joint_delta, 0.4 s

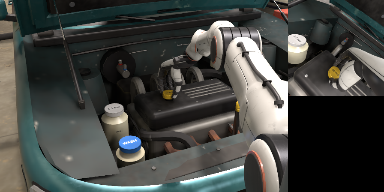R joints 23 74 37 23 51 -70, 878 -229 797, 2 7 -100, 97 23 3, 47, tips 22 33 176, 31 101 178, 6 102 178, -18 96 173, -39 98 155. Torso joints 514. Camera -123 292 1377, 82 -33 -47, -38 -92 -2

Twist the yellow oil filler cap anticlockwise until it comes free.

R506526451493548465486t500508498i500496499m500497499r500501500l500500500
